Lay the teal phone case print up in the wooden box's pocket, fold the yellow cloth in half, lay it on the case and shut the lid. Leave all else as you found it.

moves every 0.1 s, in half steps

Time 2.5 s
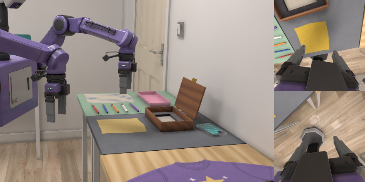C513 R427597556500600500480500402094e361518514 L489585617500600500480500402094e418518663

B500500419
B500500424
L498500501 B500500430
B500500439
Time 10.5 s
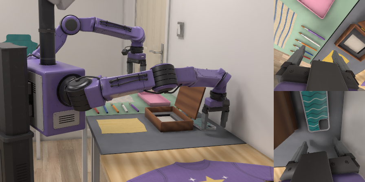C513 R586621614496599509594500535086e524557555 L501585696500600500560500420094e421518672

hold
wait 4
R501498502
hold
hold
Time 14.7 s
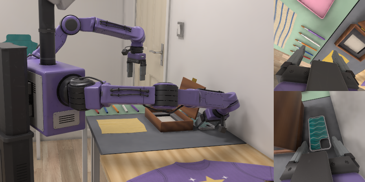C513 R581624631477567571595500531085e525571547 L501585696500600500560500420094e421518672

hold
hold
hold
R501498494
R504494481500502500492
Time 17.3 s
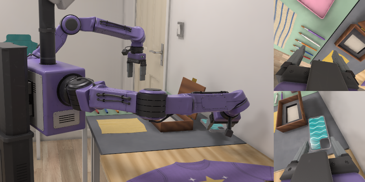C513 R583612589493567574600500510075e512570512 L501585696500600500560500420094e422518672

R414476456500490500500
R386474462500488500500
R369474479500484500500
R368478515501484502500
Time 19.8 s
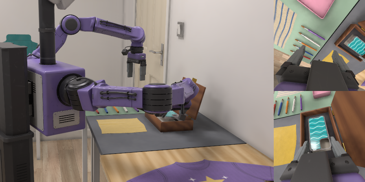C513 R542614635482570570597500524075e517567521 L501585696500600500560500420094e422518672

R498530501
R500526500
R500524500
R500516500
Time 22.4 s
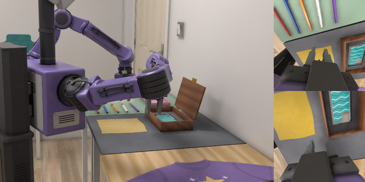C513 R517607611498599513598499522038e514555519 L487608665501600494599498485028e414511662

R355554502487500499490 L458562415492438503500e496496491
R359560500 L464564423492442503500e503502501
R369564498 L471562435495450503500e510506501
R397562496 L481554453495464503500e517510503
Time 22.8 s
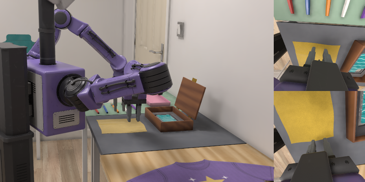C513 R496616612499600509598499522028e515551524 L482618653502600491599499516028e414511661

R430556496 L489544469e518510505
R462540497 L495528482497490499500e512508507
hold
hold
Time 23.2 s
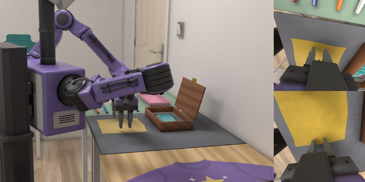C513 R490622611498600509598500522028e517552527 L481622650502599490598500522028e417512662

L500500500500500500500
hold
hold
R500508500 L499510503
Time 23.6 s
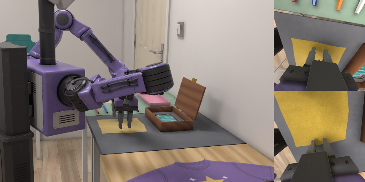C513 R490622611498600510598500522028e517552527 L481622650502599490598500522028e417512662

R497516499 L499518503
R497524499 L499524503
R497526499e507516503 L498526501
R500522500 L498520501
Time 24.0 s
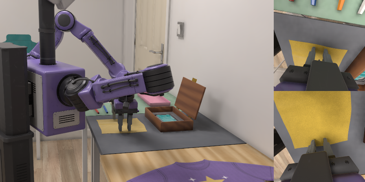C513 R489626611498600509598500522028e517553528 L481626651502599490598500522028e418513662

R500514500500500500493 L500514500500500500493
R500508500
R500506500500500500490 L500506500500500500490
R500504500500500500490 L500506500500500500490
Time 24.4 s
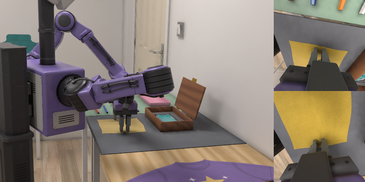C513 R489627611498600510598500522012e518554528 L481627651502599490598500522012e419514662

R500504500500500500492 L500504500500500500492
R500502500
R500502500500500500495 L500502500500500500495
hold
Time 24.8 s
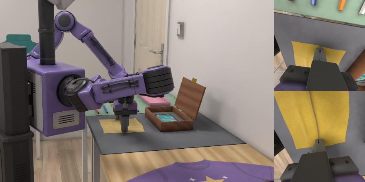C513 R489627611498600510598500522002e518554528 L481627651502600490598500522002e419514662

R500498500 L500500500
R500488500 L500488500
R500474500 L500474500
R500460500 L500460500
R500452500 L500452500
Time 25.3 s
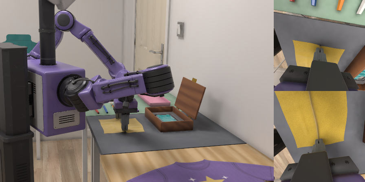C513 R489624611498599510598500522002e517553528 L481624651502600490598500522002e417513662

R500462500 L500462500
hold
hold
hold
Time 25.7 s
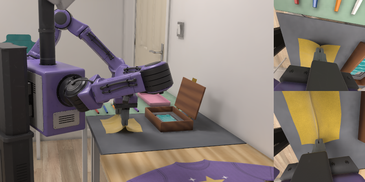C513 R489619611498600510598500522002e516551527 L481619651502600490598500522002e415511661

hold
hold
R500482500 L498482501
R500462500 L500464500
R501432502 L500432500
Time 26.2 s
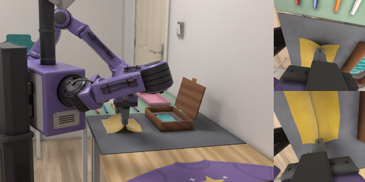C513 R490617611498600510598500522002e516550526 L481617651502600490598500522002e414511661

R507408503e485472488 L506410501
R530400509501500497500e486474493 L529400507501500497500
R559406516501498494500 L556406516501500494500
R594434526502498489500 L593434525502498489500
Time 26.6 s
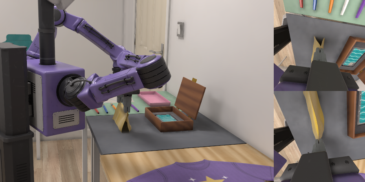C513 R491605612499599510598499522002e513546525 L482605651503600491598499522002e409508661

R621464535503496486500 L620464533505496485500
R639488540503496483500 L638488538505496482500e576544510
R645504541504496481500 L643504542506496480500
R641516539506498480500e518520524 L639516540505496478500
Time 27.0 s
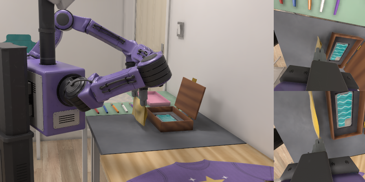C513 R512599617506599512597491524002e514546527 L503599657511599493597491524002e419513662

R632528537506498477500e520524523 L630530537505498475500e573564524
R623540534506498477500e519528521 L620542533505498475500e569568524
R615550532507500474500e519528521 L611550530505500475500e562570529
R602554528506500477500 L600554528506500477500e557570525
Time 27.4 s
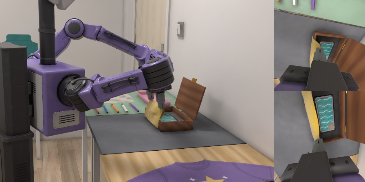C513 R531603623517598514595480524002e517549531 L522604662522597495595480524002e430524665

R591556526506500480500 L589554525506500480500e551568519
R576552521 L575550520e545566518
R564548517503500491500 L563546516e543568517
R555546514 L555544514e540570514
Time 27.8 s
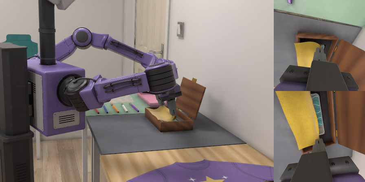C513 R544611626525596516593472524002e520553534 L534611665530595497593472524002e438534669

R551546512 L549546513
R545542511 L547544512
R540538510 L540538510e529568505
R529526507 L529526507e519552507
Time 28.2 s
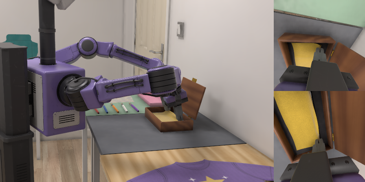C513 R552618628526595517593471524002e521556537 L542618667530595497593471524002e443546669

hold
hold
hold
hold
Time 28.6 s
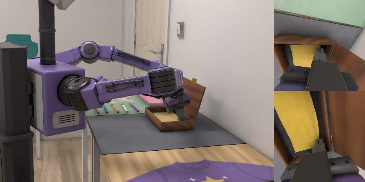C513 R554620629526595517593470524002e521556538 L544620668531595497593471524002e445549670

hold
R500500500500500500514 L500500500500500500515
R500500500500500500510 L500500500500500500510
hold
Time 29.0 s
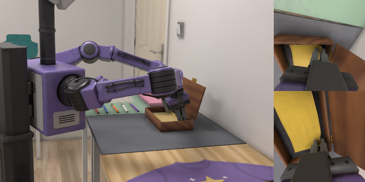C513 R554620629526595517593470524012e521556538 L544620668531595497593471524012e445549670

hold
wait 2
R498480501 L500484500
R498456501500500500506 L498464501500500500504
R500420507499500498500 L493434504
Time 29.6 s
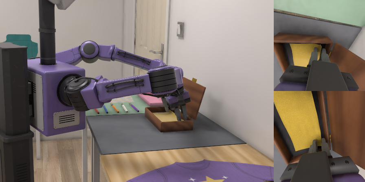C513 R554617629526595517593470524018e521555538 L544617668531595497593471524016e445549670

R502390513498500494508e491460511 L479410509501500497500
R503366529498502487500e489448527 L454400518502500496500
R504354543498504479508e486440545 L429402530501500494500
R504350557497504473500e484434559 L404412537503500493500
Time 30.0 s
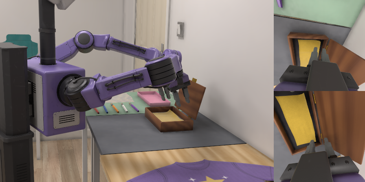C513 R555597633533593516591464523034e520549541 L537603671533594498592468524016e438537672

R507352562497504471508 L391422541500500493526
R517360570496504469500 L381434541
R535376575497504471500 L373444540501500497540
R558412577497504478500 L369452541500500500523e376428537
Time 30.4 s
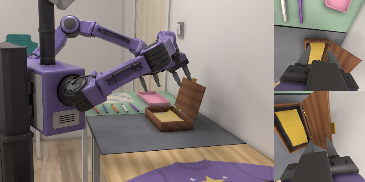C513 R558576643547587513585452522042e516538552 L519593677536593499591465524065e421520678

R578452575 L369458541501500502527e374442535
R580486562 L372462539
R571506549 L380466536499500503509
R548510529 L399472528
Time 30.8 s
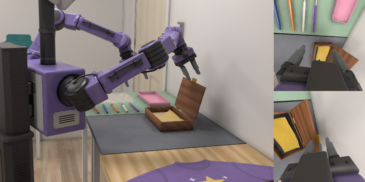C513 R569573653550586512583449522042e515538567 L501587683537593499590465524094e402512683

L422480523
L451488513
hold
R503502501502500499500
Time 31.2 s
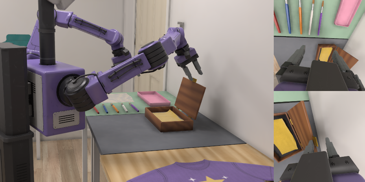C513 R571573654550586513583448522042e515539569 L493584686536593499591465524094e392510685

hold
hold
hold
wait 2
R496516498e507510493
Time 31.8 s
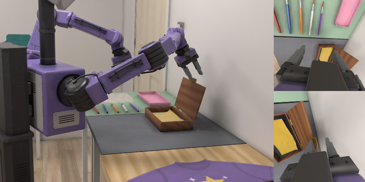C513 R571573654551585513583448521042e515539569 L493584686536593499591466524094e392510685

R488532496500500500503
R474540493
R462534489501500497494
R442516485501500494500
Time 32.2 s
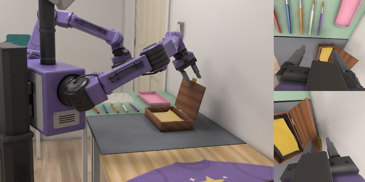C513 R568578653551585513583448521036e516540566 L493585686536593499591466524094e392510685

R425502480503500493495
R404498475502500492500e492476452
R388502471502500492500e489474450
R377510466502500489500e486472454
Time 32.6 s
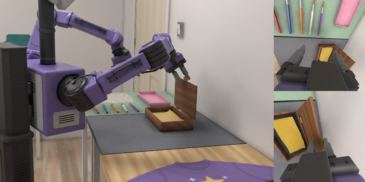C513 R555578650555582514580443521031e515537559 L492584686536593499591466524094e392510685

R371520465503500486500e482470459
R374542466503500486500e483474471
R383566467503500486500e486480486
R398590472503500486500e492488503
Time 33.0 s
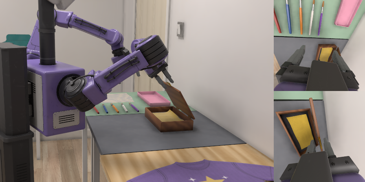C513 R536583645561577516575437519031e513533553 L492584686536593499591466524094e392510685

R412606476504500488509e498496518
R431610483502500489500e502504532
R448610486503500491508e506512542
R467598490502500492500e509516542
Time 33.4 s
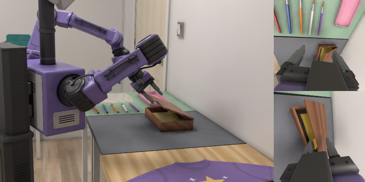C513 R525599642566573517570431518044e513532557 L493585686536593499591466524094e392510685

R480586494502500492500e509518539
R488570496
R493556497
R497536499501500497500
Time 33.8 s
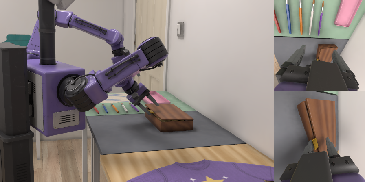C513 R522611641569570518568429518044e514535563 L493585686536593499591466524094e392510685

hold
hold
hold
hold
R488488496
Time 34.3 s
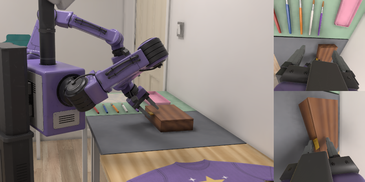C513 R522614641570570518567428517044e514536564 L493584686536593499591466524094e392510685

R474474493500500500509
R453448488
R437426484500500500528e470452484
R433406482e462444475
